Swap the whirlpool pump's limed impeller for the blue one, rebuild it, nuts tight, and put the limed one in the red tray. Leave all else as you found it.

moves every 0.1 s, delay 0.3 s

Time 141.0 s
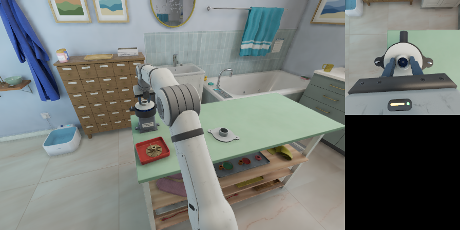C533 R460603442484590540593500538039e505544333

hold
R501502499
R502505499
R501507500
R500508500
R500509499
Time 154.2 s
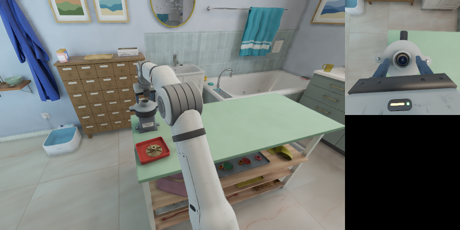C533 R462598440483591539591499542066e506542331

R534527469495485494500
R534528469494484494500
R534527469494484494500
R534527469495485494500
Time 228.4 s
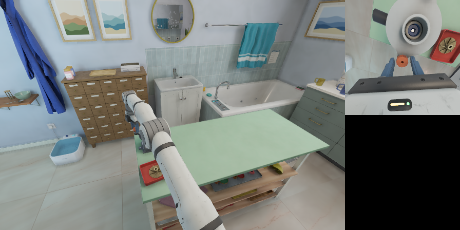C533 R443650435501600499574499433042e486585353

R500499500500445501500
R501499500500445500500
R500500499500445500500
R500500499499445500500
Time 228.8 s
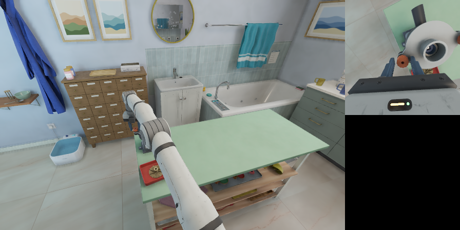C533 R443650435501600500599499511042e486586353

R500500500499445500500
R500500500500445500500
R500499500500445500500
R500499499500444500500
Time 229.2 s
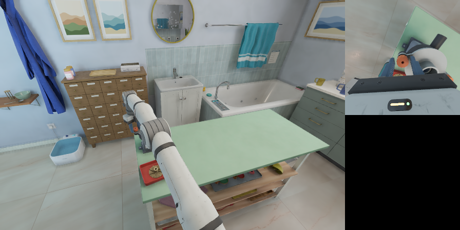C533 R443650435501600499559500581042e486586353

R500500500500444500500
R500499500500445500500
R500499500500445501500
R500500500500445501500
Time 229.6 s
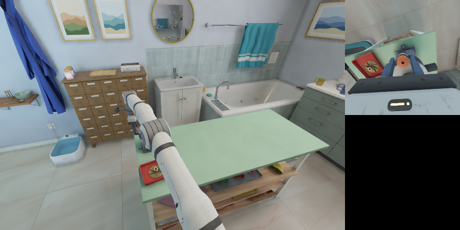C533 R443650435501600499479501598042e486586353

R501500500500445500500
R500500499500445500500
R500500499500445500500
R500499500500448500500
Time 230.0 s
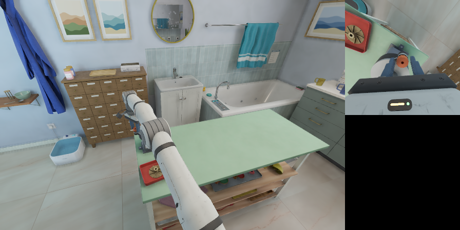C533 R443650435501600500414501551042e486585353

R500499500500468500500
R500500500500489500500
hold
hold
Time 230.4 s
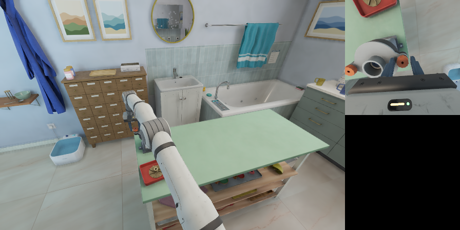C533 R443649435501600500403501476042e486585353

R500500500500500500492
hold
hold
R500500499500500500492
hold
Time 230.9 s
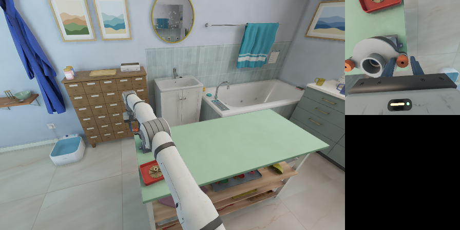C533 R443650435501600500404501472034e486585353

R500499500500500500492
hold
R500499500500500500492
R500499500500504500500
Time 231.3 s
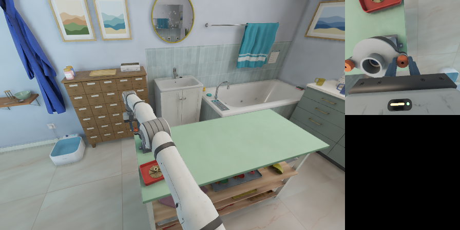C533 R443650435501600500404501472029e486585352

R500500500500524500500
R500500500500544500500
R500500500500553500500
R500500500500555500500
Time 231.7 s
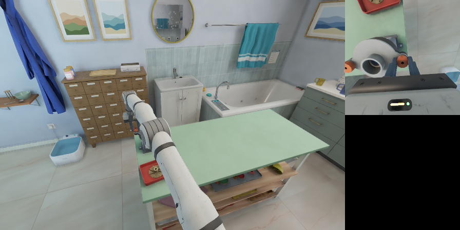C533 R443650435501600500401501487029e486586353

R500500500500555500500
R500500500500555500500
R500500500500556500500
R500500500500556499500
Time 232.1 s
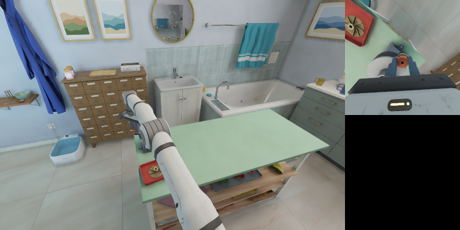C533 R443650435501600499417501555029e486586353

R500500499500555499500
R500500499500555499500
R500500499500555499500
R500500499500555499500
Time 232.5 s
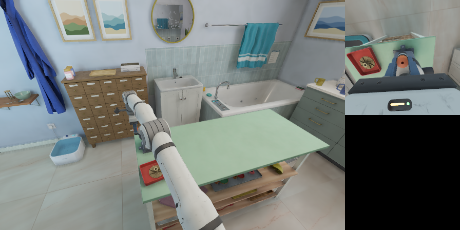C533 R443650435500600499495501600029e486586353

R500500499500555499500
R500500499500555499500
R500500499500556499500
R500500499500556499500
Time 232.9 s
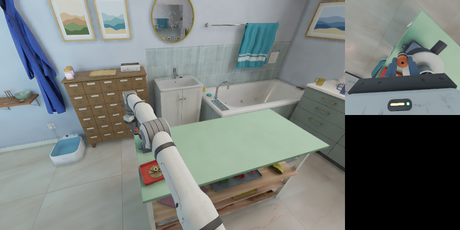C533 R443650435500600500563500578029e486585353

R500500499500555499500
R500500499500555499500
R500500499499555499500
R500500499499555499500
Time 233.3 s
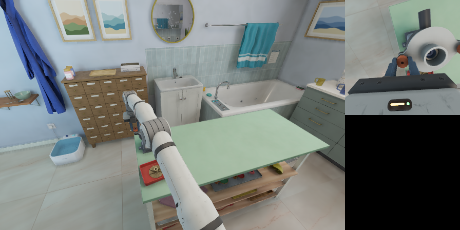C533 R443650435500600500600500505029e486585352

R500500499499555499500
R500499499499556499500
R500500499499556499500
R500500499499555499500
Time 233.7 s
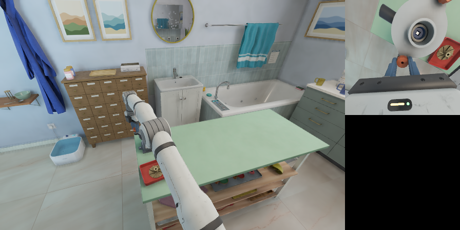C533 R443650435500600500571500429029e486585353

R500500499499555499500
R500500499499555499500
R500500499499555500500
R500499499499552500500
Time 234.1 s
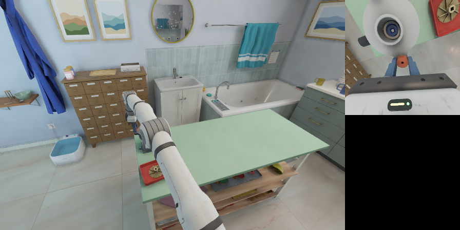C533 R443650435501600500495500400029e486585353

R500499499499533500500
hold
hold
hold
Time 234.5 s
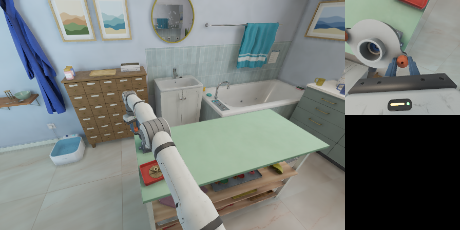C533 R443650435501600500425501434029e486585352

R500499499499500500513
hold
hold
hold
hold
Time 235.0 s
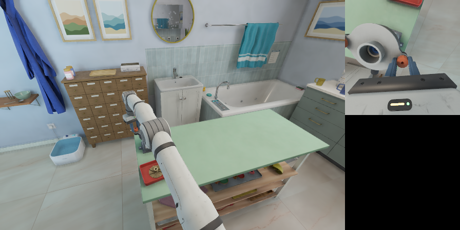C533 R443650435501600500424501435032e486585352

hold
R500500500500487500500
R500500500500465500500
R500500500500450500500
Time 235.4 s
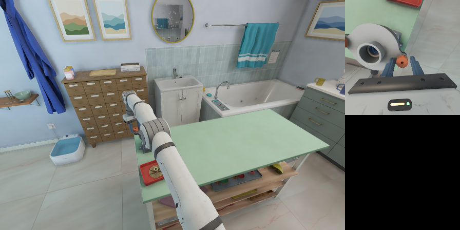C533 R443650435501600499424500435042e486586353

R500499500500446500500
R500499500500445500500
R500500500499445501500
R500500499499445500500
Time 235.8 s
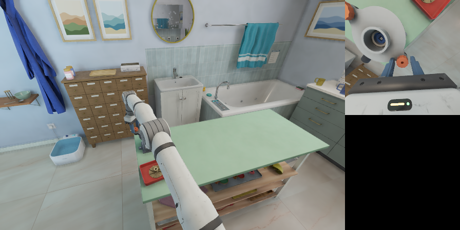C533 R443650435501600500479500402042e485586353

R501500500500445500500
R500499500500445501500
R500499500499445500500
R500500500500444500500
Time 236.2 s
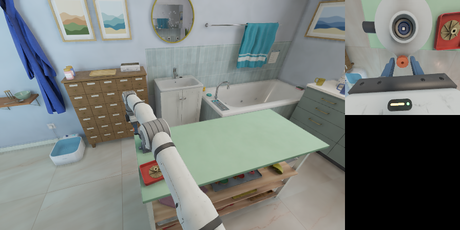C533 R443650435501600499550499413042e485586353

R500500499500444500500
R501499499500445500500
R500500500499445500500
R500500500499445500500
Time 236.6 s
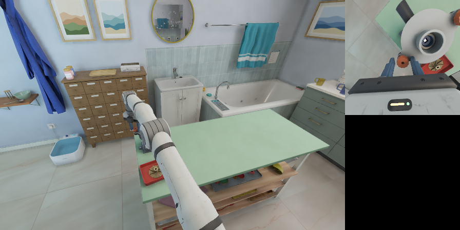C533 R443650435501600500598499479042e486586353

R500500500500445500500
R500499499500445501500
R500500499500445500500
R500500500500445500500
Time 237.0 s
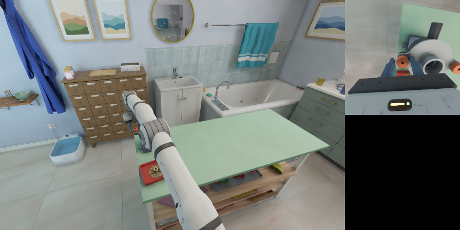C533 R443650435501600499581500558042e486586353

R500499500500444500500
R500499500499444500500
R500500500499445500500
R500501500500445500500
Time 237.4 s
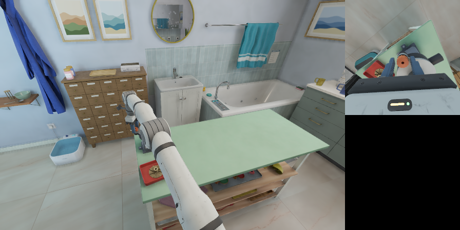C533 R443650435501600500511500599042e486585353

R501499500500445501500
R500498499500445501500
R500500500500445500500
R500500500500445500500
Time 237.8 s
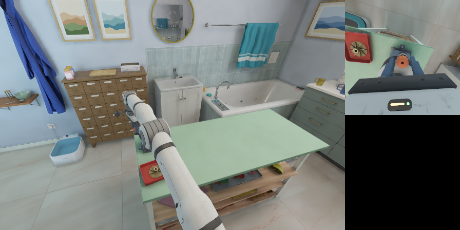C533 R443650435501600499434501575042e485586353

R500500500500445500500
R500499500500457500500
R500500499500479500500
hold
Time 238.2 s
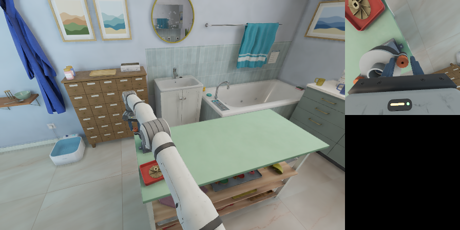C533 R443650435501600499400501501042e486586353

hold
R500499500
hold
hold
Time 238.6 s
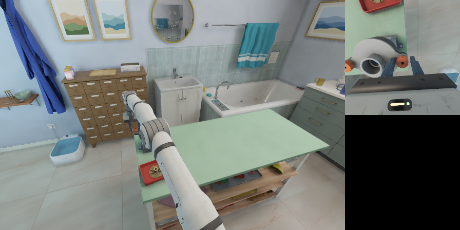C533 R443650435501600500404501473042e486585353

R500500500500500500492
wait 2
R500499500500500500492
R500499500500500500492
R500499500500500500492
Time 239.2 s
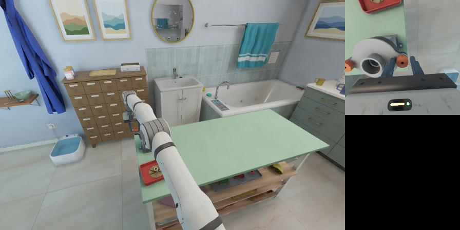C533 R443650435501600500404501473038e485586353

hold
R500499499500500500492
R500499499500512500500
R500499499500535500500
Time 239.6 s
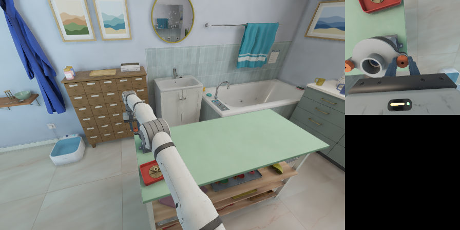C533 R443650435501600499404501473029e485586353

R500499500500550500500
R500499500500554500500
R500499500501555500500
R500499500501556500500
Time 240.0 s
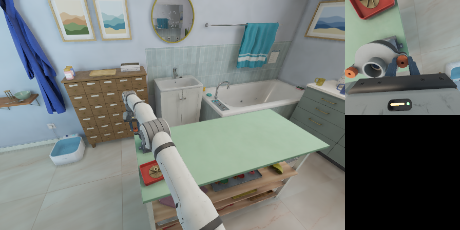C533 R443650435501600499400501497029e486586353

R500499500501556499500
R500499500501555499500
R500500499501555499500
R500500499501555499500
